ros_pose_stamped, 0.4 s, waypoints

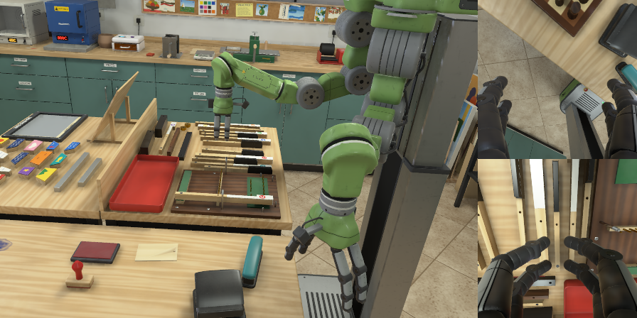R 502 -164 118, 0 1 -100, -2 100 1, 17, tips 18 -17 147, 18 17 147, -18 16 147, -18 -17 146. L 264 587 173, 0 0 -100, 60 -80 0, 126, tips 18 74 147, 18 -74 147, -18 -74 147, -18 74 147. Base. Camera 431 1143 677, 0 -90 -45, -100 -3 6
right_pose: {position: {x: 0.5022, y: -0.1638, z: 0.1181}, orientation: {x: 0.008, y: -1.000, z: -0.006, w: 0.000}}
right_gripper: {position: 0.0173}
right_thumb: {thumb_x: 0.0184, thumb_y: -0.0167, thumb_z: 0.1468}
right_index: {index_x: 0.0184, index_y: 0.0166, index_z: 0.1468}
right_middle: {middle_x: -0.0184, middle_y: 0.0164, middle_z: 0.1466}
right_ring: {ring_x: -0.0184, ring_y: -0.0166, ring_z: 0.1464}
left_pose: {position: {x: 0.2639, y: 0.5866, z: 0.1730}, orientation: {x: 0.949, y: 0.314, z: -0.002, w: 0.002}}
left_gripper: {position: 0.1261}
left_thumb: {thumb_x: 0.0184, thumb_y: 0.0740, thumb_z: 0.1466}
left_index: {index_x: 0.0184, index_y: -0.0741, index_z: 0.1465}
left_middle: {middle_x: -0.0184, middle_y: -0.0741, middle_z: 0.1465}
left_ring: {ring_x: -0.0184, ring_y: 0.0741, ring_z: 0.1465}
base: {forward: 0.0000, left: 0.0000, turn_left: 0.000}

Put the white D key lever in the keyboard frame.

right_pose: {position: {x: 0.4918, y: -0.3265, z: 0.1175}, orientation: {x: 0.008, y: -1.000, z: -0.001, w: 0.002}}
right_gripper: {position: 0.0174}
right_index: {index_x: 0.0184, index_y: 0.0169, index_z: 0.1468}
right_middle: {middle_x: -0.0184, middle_y: 0.0167, middle_z: 0.1466}
right_ring: {ring_x: -0.0184, ring_y: -0.0172, ring_z: 0.1464}
left_pose: {position: {x: 0.2639, y: 0.5863, z: 0.1730}, orientation: {x: 0.949, y: 0.314, z: -0.002, w: 0.001}}
base: {forward: 0.0001, left: 0.0001, turn_left: 0.000}
